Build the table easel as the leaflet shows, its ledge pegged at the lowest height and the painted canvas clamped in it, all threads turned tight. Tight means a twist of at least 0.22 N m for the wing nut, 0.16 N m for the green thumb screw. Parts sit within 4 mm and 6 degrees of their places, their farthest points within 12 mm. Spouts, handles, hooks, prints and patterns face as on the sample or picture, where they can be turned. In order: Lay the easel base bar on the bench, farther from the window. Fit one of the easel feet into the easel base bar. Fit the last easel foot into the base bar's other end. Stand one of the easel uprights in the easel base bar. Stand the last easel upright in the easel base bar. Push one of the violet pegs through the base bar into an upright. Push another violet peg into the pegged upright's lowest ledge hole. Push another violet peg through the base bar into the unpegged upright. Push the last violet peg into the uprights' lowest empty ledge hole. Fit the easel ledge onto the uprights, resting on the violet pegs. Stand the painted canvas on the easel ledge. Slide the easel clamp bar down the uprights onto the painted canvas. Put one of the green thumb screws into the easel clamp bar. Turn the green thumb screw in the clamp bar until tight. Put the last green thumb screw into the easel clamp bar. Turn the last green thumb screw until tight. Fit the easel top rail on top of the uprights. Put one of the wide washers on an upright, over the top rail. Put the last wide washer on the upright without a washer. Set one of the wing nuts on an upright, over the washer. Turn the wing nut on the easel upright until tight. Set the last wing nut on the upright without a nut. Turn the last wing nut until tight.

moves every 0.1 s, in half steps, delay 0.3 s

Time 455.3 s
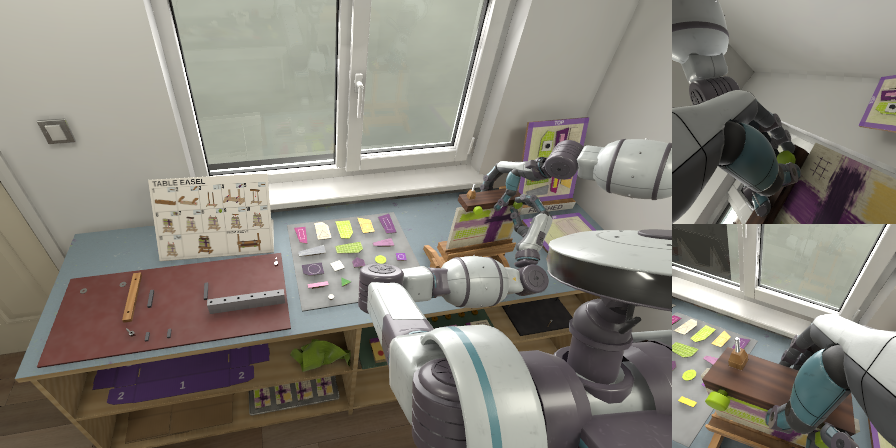C541 R624697512467594492477500597054t521514653i530588655m506589654e729621412 L643698501476500597442580485015t528461653i534424655m508428654e527706422

hold
hold
Lt488469487
Lt490473490i497516495m500511495
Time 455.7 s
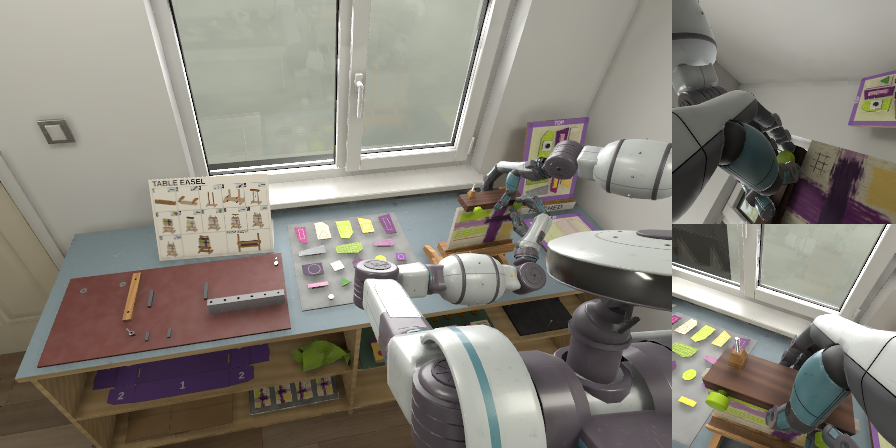C541 R624698512467594492477500597054t521515653i530588655m506589654e729621412 L643698501476500597436575484014t529460653i535423655m507428654e525705423

Lt495489497i499507498m500505498
Lt500501500i500499500m500499500
hold
Lt499500500m500499500
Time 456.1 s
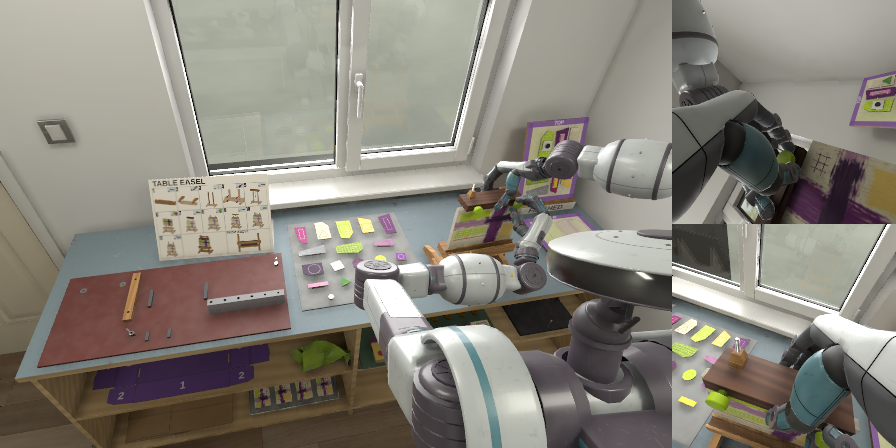C541 R624697512467594492477500597054t521515653i530588655m506589654e729621412 L643698501476500597436575484016t530461653i535423655m508428654e525705423

Lt499500500i500499500m500499500
Lt499501500i500498500m500498500
Lt497505500i499494500m500492500
Lt494510500i499491500m501486500
Lt493508500i499494500m501487500
Lt495504500m501494501
